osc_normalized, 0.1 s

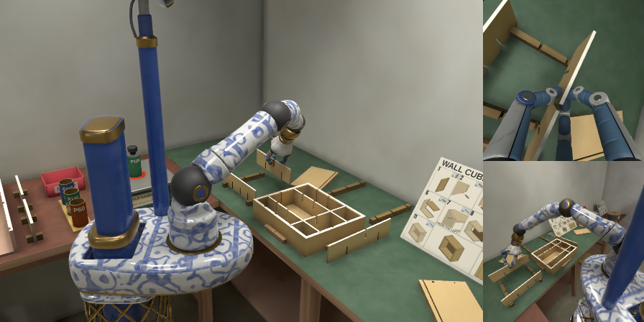R 318 606 110, -29 47 -84, 85 53 0, 1, tips 0 -10 145, 6 5 143, -5 5 143. Base. Camera 216 -1082 838, -2 92 -40, 100 1 -1

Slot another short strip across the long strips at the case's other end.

[0.011, -0.049, 0.108, 0.001, -0.001, -0.080, 0.78, 0.000, 0.000, 0.000, 0.000, 0.000, 0.000, 0.000, 0.000, 0.000, 0.000, 0.000, 0.000]
